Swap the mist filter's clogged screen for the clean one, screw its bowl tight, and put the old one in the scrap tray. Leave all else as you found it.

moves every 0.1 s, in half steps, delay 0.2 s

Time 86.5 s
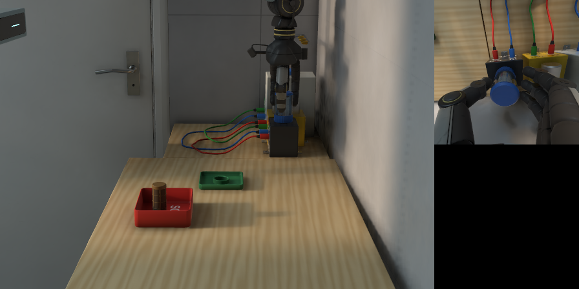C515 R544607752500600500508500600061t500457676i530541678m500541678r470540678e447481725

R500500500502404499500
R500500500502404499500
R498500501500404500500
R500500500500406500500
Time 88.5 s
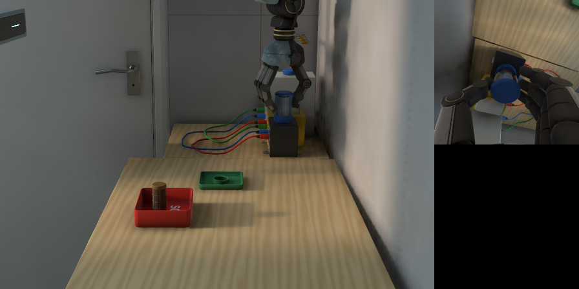C515 R544608753500600500403500477048t500462676i530532678m500533678r470532678e450488708

R497500499500520500500t500518495i500496498m500492497r500496498
R500500500500536500500t500530490i500492496m500488495r500492496
R500500500500560500500t500530490i500491497m500487496
R496498499500582500500t500530489i500491497m500482495r500491497
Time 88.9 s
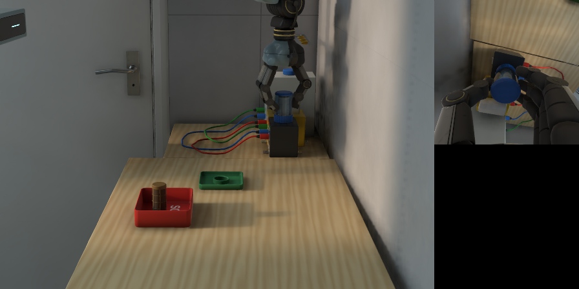C515 R544608753500600500401500487045t500464676i530525677m500532678r470525677e450488708

R493498498500592500500t500529490m500480495r500495499
R493498498500594500500
R491498499501594502500i500492498
R489498499499594503500
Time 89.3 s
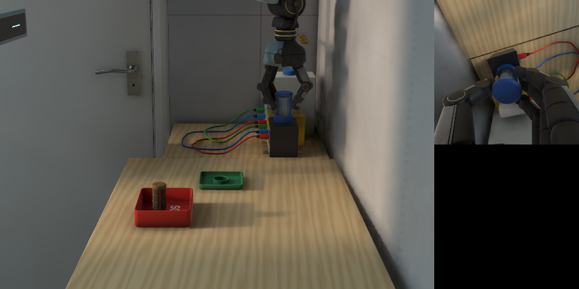C515 R545608752500600500409500542044t500466675i530522676m500532678r470516674e450486712

R490498501499594503500
R488498502499596503500
R488498502500596500500m500482495
R487498504500598500500
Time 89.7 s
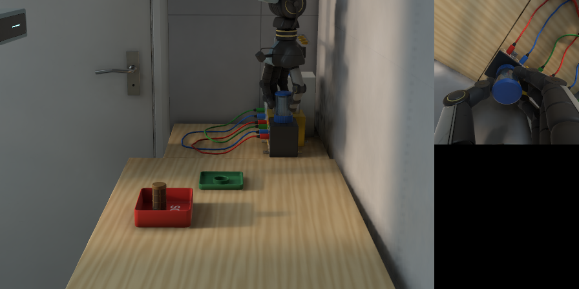C515 R546608752500600500454500589044t500466675i530522676m500533678r470515674e449484717

R487498506501598502500
R488498508501598502500
R489498510501598502500
R487498513501598502500
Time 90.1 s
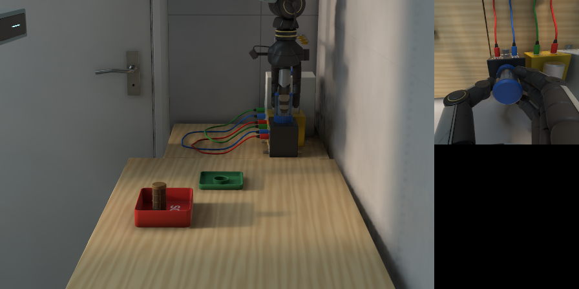C515 R546608751500600500522500598044t500467675i530522676m500534678r470515674e448482722

R490498514501596502500
R492498515501596502500
R493498517501598502500
R495498516501598502500
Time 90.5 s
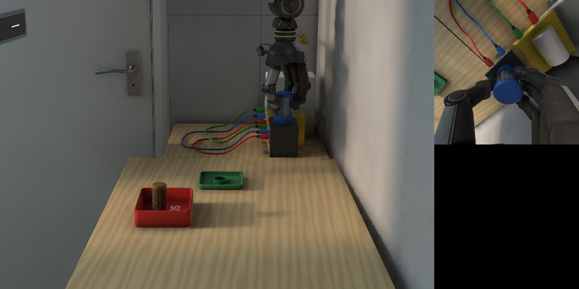C515 R545608750500600500579500562044t500468675i530523677m500535678r470515674e447480728

R496498514501598502500
R499498515501596502500
R499498515500596500500
R501498515500598500500
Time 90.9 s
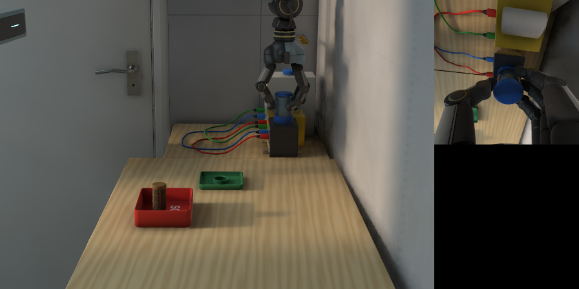C515 R544608750500600500600500497044t500468675i530523677m500535678r470515674e446480734

R503498514501598502500
R504498511503598501500
R504498511502596499500i500489497m500478495
R505498509500596500500
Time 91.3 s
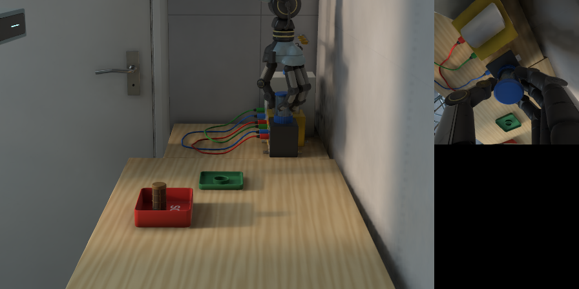C515 R544608751500600499575500434044t500469675i530524677m500536678r470515674e444481740

R504498507501598502500
R504498505503598501500
R503498503502598499500
R504498501502596499500
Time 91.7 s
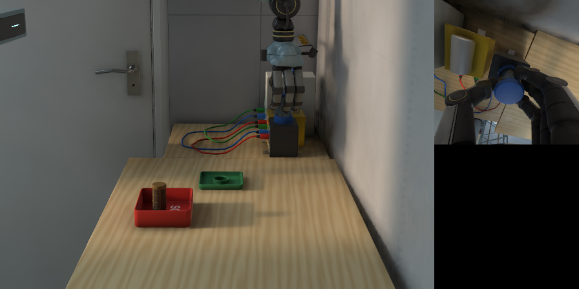C515 R544608752500600499516499401044t500469675i530524677m500536678r470515674e443482747

R503498501503594501500
R501498497503594501500
R499498498502592499500t500524491i500489497m500478495r500501501
R497498499500590500500
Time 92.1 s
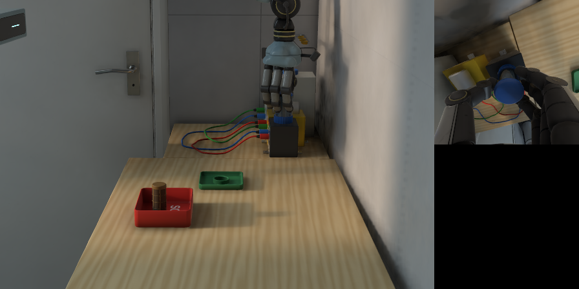C515 R544608752500600500450499413044t500469675i530524677m500536678r470515674e442484752

R497498497502576499500t500526490i500489496r500499500
R495498497502558499500i500493497m500477494
R491498499500546500500m500476494
R490498501501542502500i500498499
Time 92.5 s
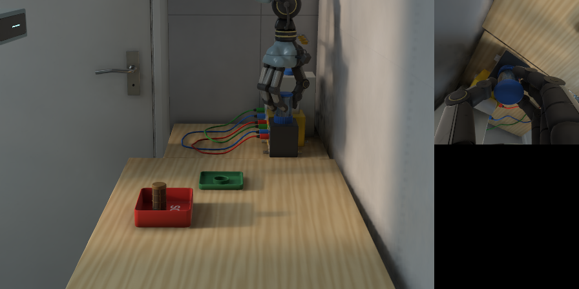C515 R546608752500600500411500454044t500469675i530519676m500536679r470516675e441487756

R490498501501542502500i500501500r500496499
R491498503501542502500
R489498504500542500500i500505501r500494498
R489498506500540500500i500501500m500478495r500495498
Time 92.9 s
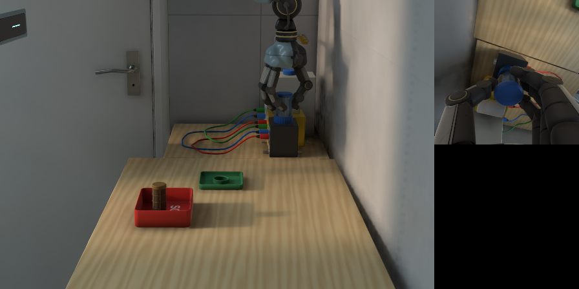C515 R546608751500600500402500479044t500469675i530514675m500536679r470519676e441488757

R490498508500530500500
R490498508501516502500e494504515
hold
Ri500504501r500492497
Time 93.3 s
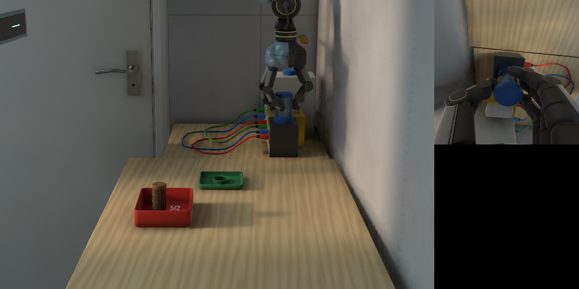C515 R546608751501600500400501499044t500469675i530512674m500536679r470521676e441488758

Rt500521493m500483496r500493498
Rt500508498i500501500m500493499r500498499
Rt500499500m500501500r500501500
R491496509
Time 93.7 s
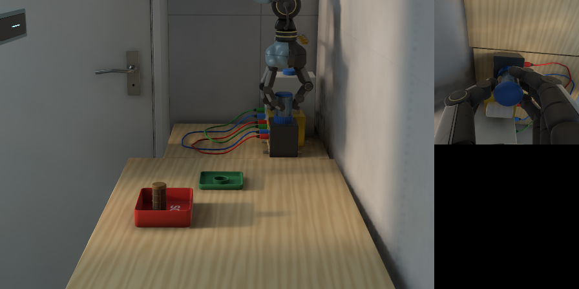C515 R546608751500600500400500499044t500469675i530512674m500536679r470521676e441489759

R491494509i500502500r500501500
Rt500501499i500503500m500502500r500502500
R494494508t500501499i500504500m500503500r500503500
R496484508t500497499i500513502m500506500r500509501
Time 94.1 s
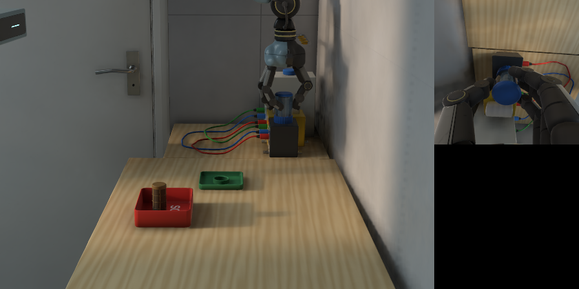C515 R545608751500600500400500501050t500464676i530512674m500537679r470522676e440489759

R496470508t500493499i500525503m500508499r500515501
R497450505t500489499i500531503m500510499r500517501
R498436501t500486500i500527502m500510499r500516501
R497428497t500488500m500511500r500514501
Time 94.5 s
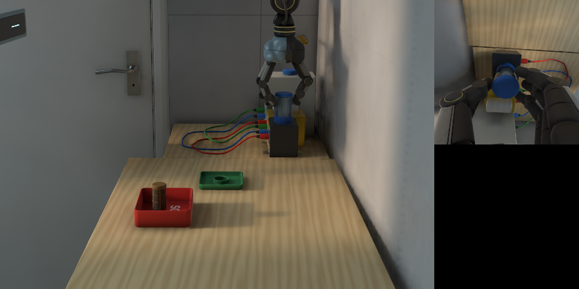C515 R544604752500600500400500501061t500459675i530529676m500544679r470533677e440487760

R492428494t500489501i500510501m500511500r500513501
R467436490500496500500t500489500i500508500m500511500r500512500
R437448489500490500500t500489500i500510500m500511500r500512500
R409462486500486500500t500493500m500507500
